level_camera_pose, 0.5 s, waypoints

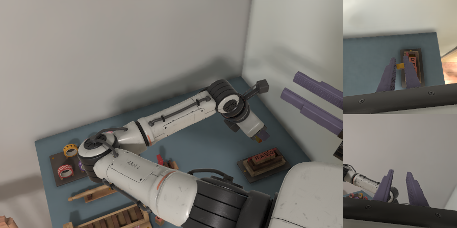R 208 480 504, -77 -14 63, 64 -23 73, 32. L 224 822 683, 50 83 26, 46 0 -89, 19. Camera 938, -3 73 68, 100 4 0
R552620376423486563564477573032 L556706421550583526546500411019

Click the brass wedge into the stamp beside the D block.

R552620376423486563564477573033 L570712417553582522539500408008
